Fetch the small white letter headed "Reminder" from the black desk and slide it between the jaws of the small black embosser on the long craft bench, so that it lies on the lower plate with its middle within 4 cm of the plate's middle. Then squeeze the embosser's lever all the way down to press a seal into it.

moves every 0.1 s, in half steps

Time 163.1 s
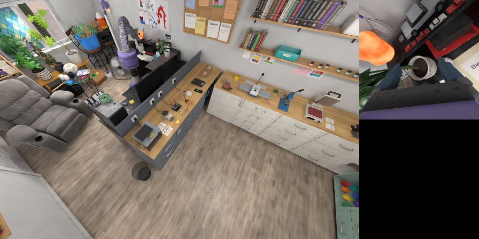C556 R276801984527573562555541428094e246701922

R500496497
B498501500
B492505499
B483509498
B475514497
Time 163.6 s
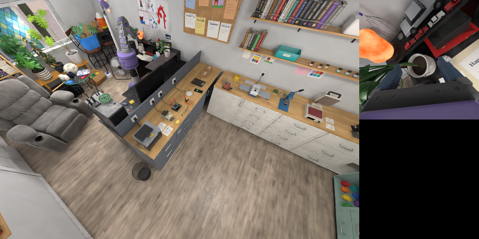C556 R273801980527574562555541427094e243701920

B468518497
B461522496
R496498499 B454525495
B449528495
B445530495
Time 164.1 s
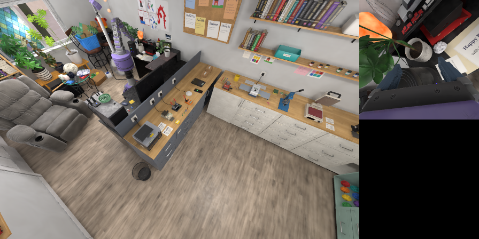C556 R252801964528573562554541426094e223701905

R497498500 B443532494
B440533494
B440533494
B440533494
B442532494
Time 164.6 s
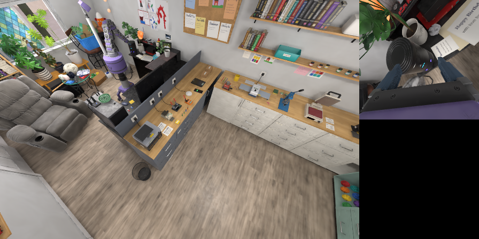C556 R224801943530574561552541425094e195701885

B445530494
B449528495
B454526495
B460523496
B466519497
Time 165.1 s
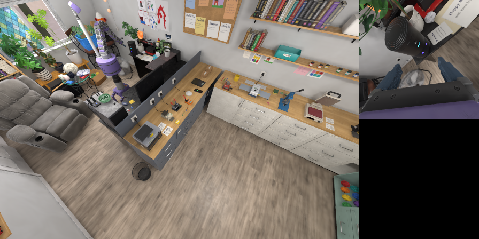C556 R202801927531573560551541424094e171701868

B473515498
B482510498
B490505499
hold
hold
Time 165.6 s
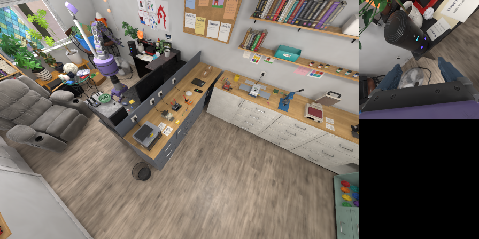C556 R197801922531573560550541424094e164701862

hold
hold
hold
hold
hold
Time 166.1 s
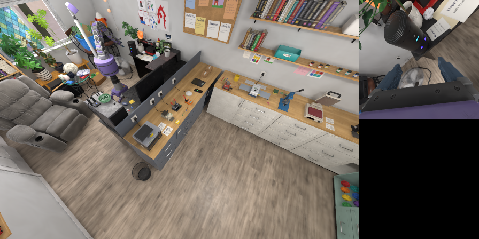C556 R197801922531574560550541424094e163701863

hold
hold
hold
R500506497e500510503
R500522497e500526503
R503536497e500540503
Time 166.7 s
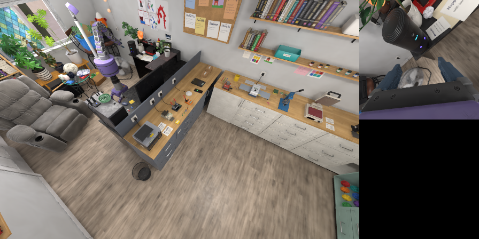C556 R196805922531574560550541424094e163704863

R503542497e500546503
R500540497e500544503
R500532497e498538499
R503516497e497522497
Re498508499
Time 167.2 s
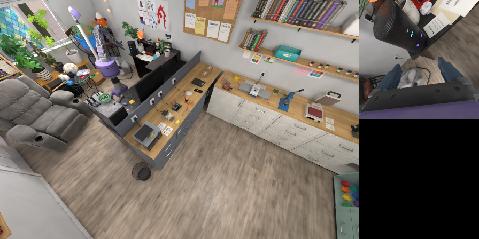C556 R197814922531573560550541424094e163714863

R500496497
hold
hold
R507500498500502503484
R513504500499506507467
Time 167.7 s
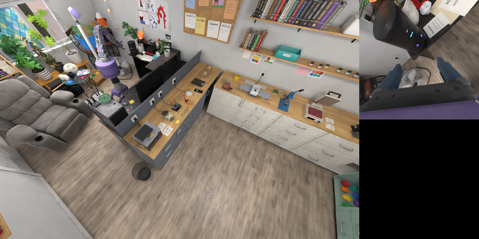C556 R197814922531574560549542423086e163714863

R523510500500512513500
R533516504502518517463
R542520505501524521500
R546524504500526526464
R548526501500528526500
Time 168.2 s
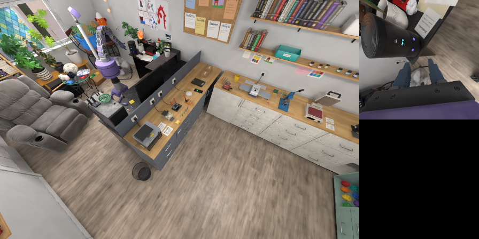C556 R207820924527580554524548416041e177716866

R553524501501530524466
R553524504500530523500
R552524499498528522473
R555524498499530520500
R555524498502532520500
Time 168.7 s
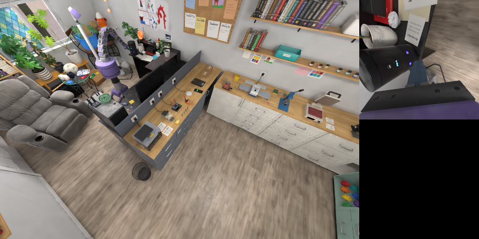C556 R222828925524586546489549414000e192722869

R557522497501532518500
R559522496499532517500
R558526501500532516500
R557528505500530513500
R558530521501522511500
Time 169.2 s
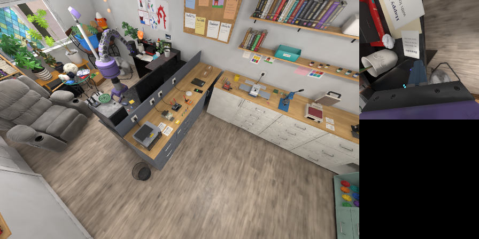C556 R238835926524589538458545421000e201729873

R552540534501516508500
R550548553501508506500
R542554562
R543556565
R541556561503500500500
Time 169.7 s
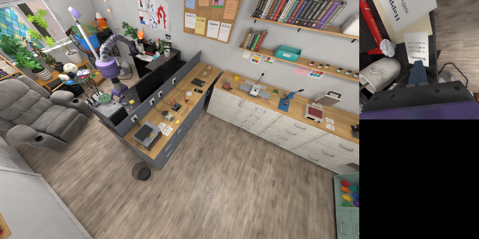C556 R249849940523591536452542423000e214751879

R538558551
R533556545
R526550534
R524542527
R518528519
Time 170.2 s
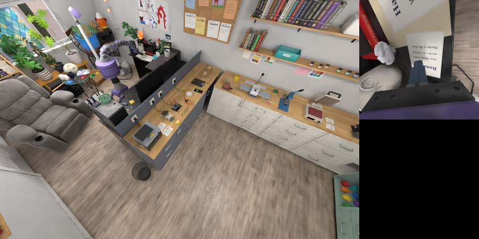C556 R257865953522591536451542424000e223774883

R510518510
R505504504
hold
hold
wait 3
R498494499
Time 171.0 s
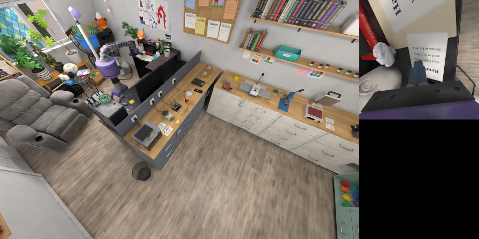C556 R258866954523590537452543424000e224778883

hold
hold
hold
R498500499
R500502500
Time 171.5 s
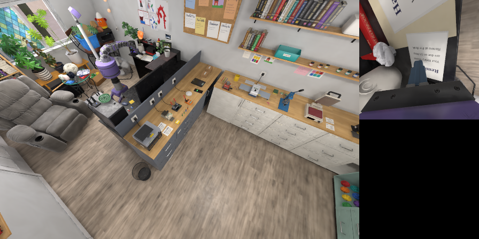C556 R258866954523590537452543424000e224778883

R499506502500502500500
R500506503
R500504503
R502504501
R500504503500500497500
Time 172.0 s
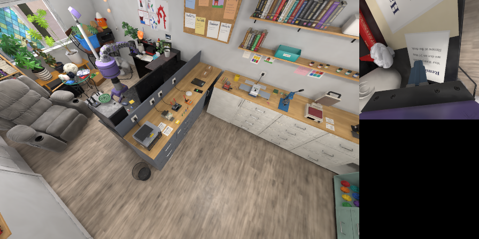C556 R259869955523590537451543424000e224782884

R500506503
R500506500500502500500
R501506498
R500506500
R502508501
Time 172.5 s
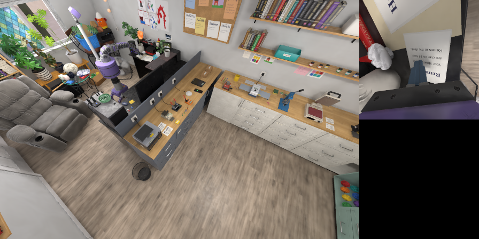C556 R259871956524590536451543424000e223785885

R502506501e495516509
R500504500e493508512
R497502500
R498504499
R498504499
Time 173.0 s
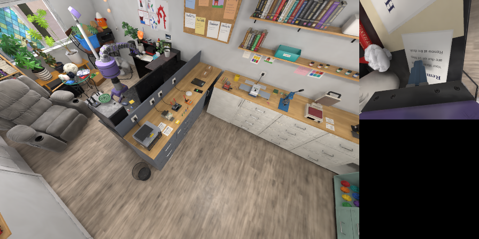C556 R259873957524590536451543425000e222787886

R498502499
R500502497
R501504498
R501504498
R500496497
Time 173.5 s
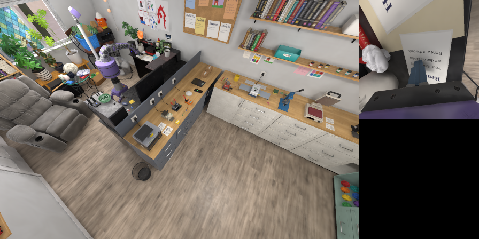C556 R259874956524590536451544425000e222788886

hold
hold
hold
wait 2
R500500500
R498502499
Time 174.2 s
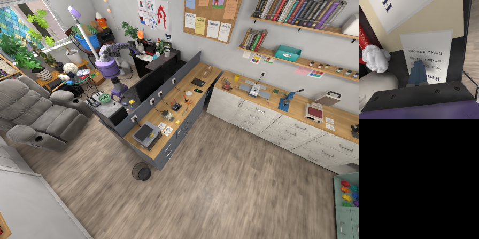C556 R259874956524590536451544425000e222788886

R495502493
R490502487
R485502477
R478502470
R478502467
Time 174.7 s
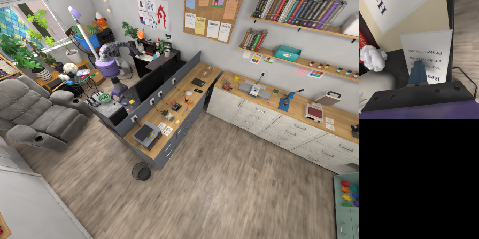C556 R256874952524590537451544425000e221782886

R476502466
R476502466
R480502468
R484502475
R488500480
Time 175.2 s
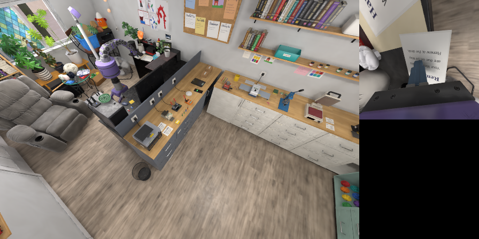C556 R251874944524590537451544425000e218774884

R492494488
R497484497
R500468500
R500458497
R500470497
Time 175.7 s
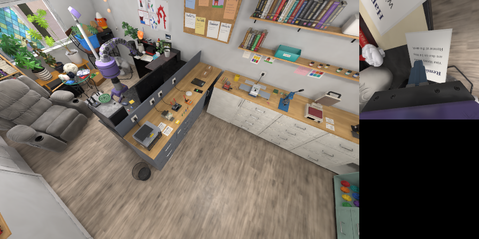C556 R250869944524590537451544425000e217768884

R500490497
hold
hold
R497496495503500500510
R493496492508500499507
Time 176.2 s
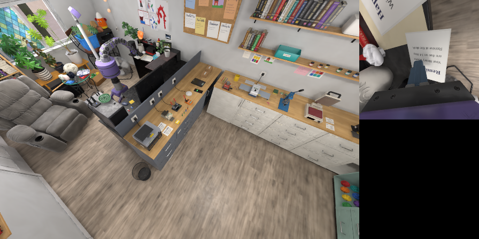C556 R250868943524590537451544425004e217767883

R489494488517500498500
R487490487524500499505
R487490484522500498500
R488492483522502498500
R485496480521502496500
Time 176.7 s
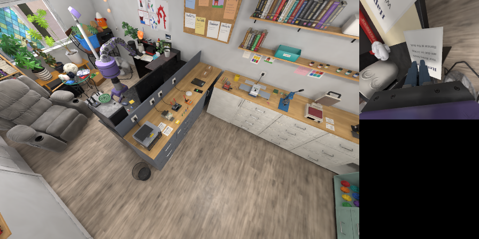C556 R247867939527580554452559436008e215767876

R480498476523502493500
R479496475529506490504
R477492474530508485500
R477492471528508479500
R480494471524510476500
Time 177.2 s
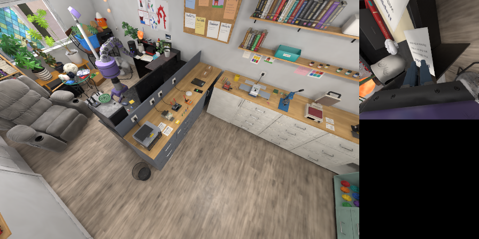C556 R242866932540560570458579456012e201772873

R480496471521512474506
R482498475518510471500
R483500476519508469506
R488506483521508471500
R491516485523506472504
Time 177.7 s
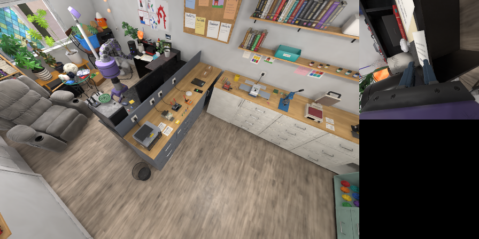C556 R238867927557533575478594475028e188787875

R496524489524504473500
R499530492524502476500
R501528496525502479500
R504524495524502483500
R502518494518500487500
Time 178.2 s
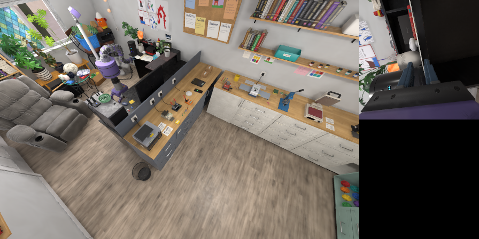C556 R237874927562505578497600497028e195812871

R501512496510500490500
R501506496505500494500
hold
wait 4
R501496498
hold
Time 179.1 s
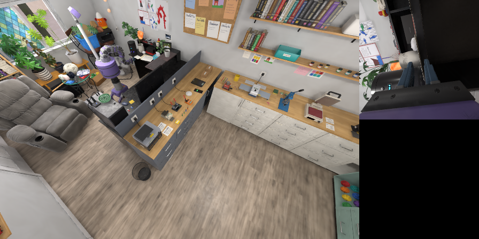C556 R237875927562500578500600500028e197819869

hold
R504498501
R506496505
R511496512
R516496518
R516496521502498501500
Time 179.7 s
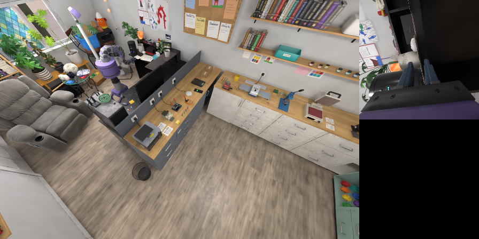C556 R240875929562500578500600500028e199819869

R515494520
R511496514
R507498508499500502500
R503498503
hold
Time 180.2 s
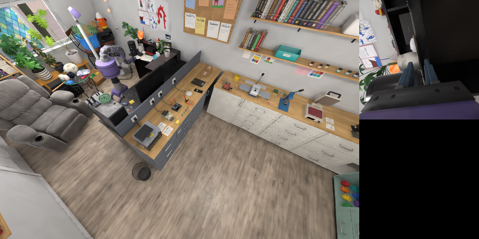C556 R243875933562500579499600500028e202819870

R501496498500500500472
hold
hold
hold
hold
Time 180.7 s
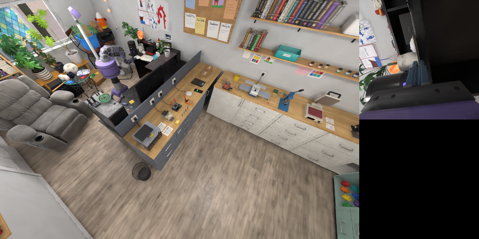C556 R243875933562500579499600500000e202819870

hold
hold
hold
R498492496
R495484493
R487474487497500503500
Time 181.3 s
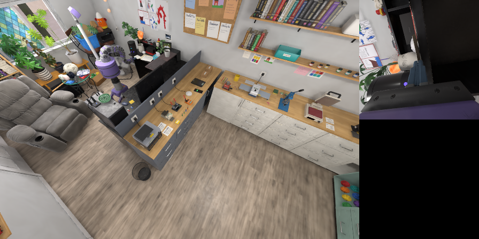C556 R242874933562500579499600500000e201817870

R478466477492500507500
R463460460487500510500
R455456448480500515500
R448456440475498518500
R451458437474498520500
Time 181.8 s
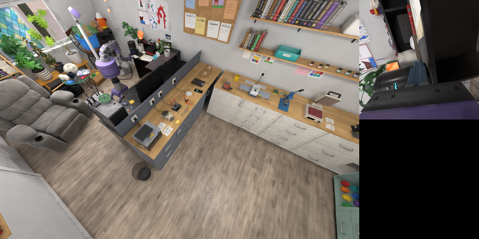C556 R232864921559519578488598485000e180796874

R462460439474500520500
R468462444471498520500e412428488
R473464450470496522500e437428485
R479468452470496522500e460426486
R483472451468496520500e479422488
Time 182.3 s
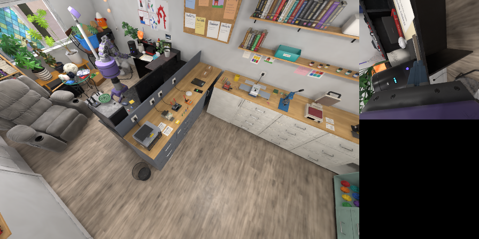C556 R224854906550550571472587459000e159776870

R482470452468496520500e498416493
R482468452468496520500
R480470448468494520500
R480470448468494520500
R480470448467494522500
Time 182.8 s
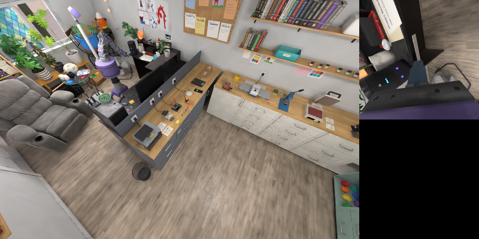C556 R219847893536577554460564435000e163751867

R482470455471494520500
R486472460476494517500
R490478471483496512500
R494488479488496508500
R496492489
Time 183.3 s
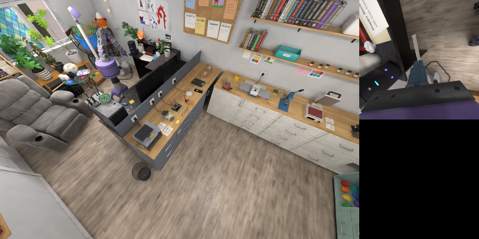C556 R216841884523589539456545422000e177731863

hold
hold
hold
E501499
E516488
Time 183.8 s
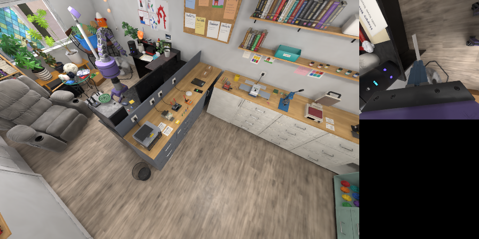C556 R216841884522590538456544422000e177730862

E543470
E569451
E580444
E567453
hold
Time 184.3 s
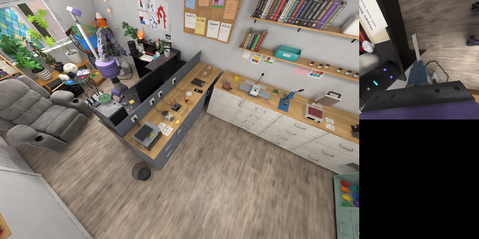C556 R216841884522590538456544422000e177730862

hold
hold
hold
hold
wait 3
B500500497
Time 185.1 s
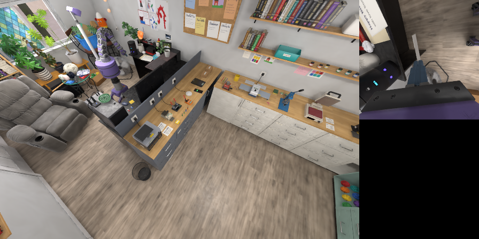C556 R216841884522590538456544422000e178730862

B500500492
B500500488
B500500484
B500500480
B500500477
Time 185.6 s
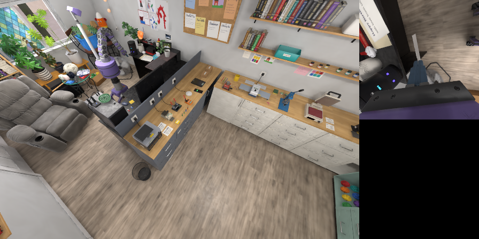C556 R221841881524590537452544424000e182730861

B500500472
B500500468
B500500464
B500500461
B500500457
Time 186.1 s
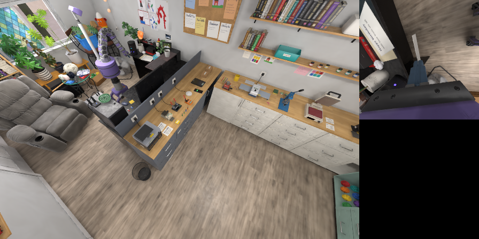C556 R234841871528590534443544431000e193730857

B500500453
B500500450
B500500447
B500500443
B500500441
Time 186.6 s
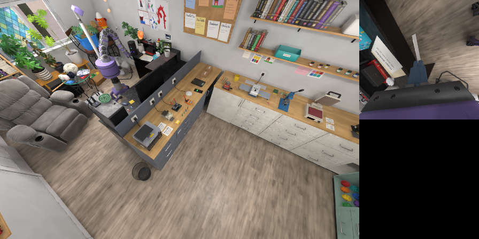C556 R251841854534590528430544443000e208730848

B500500438
B500500434
B500500431
B500500429
B500500427
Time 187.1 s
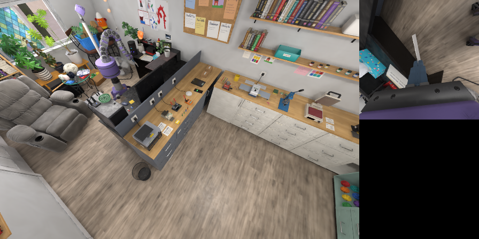C556 R268841827540590518418544462000e224730832

B500500425
B500500423
B500500421
B500500418
B500500417
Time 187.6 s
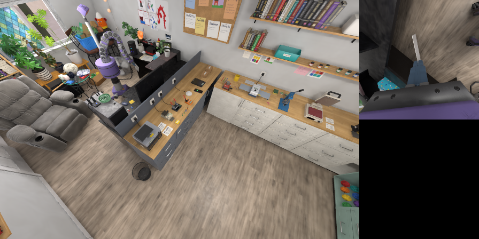C556 R278841792543590506411544488000e238730809

B500500416
B500500416
B500500414
B500500413
B500500413
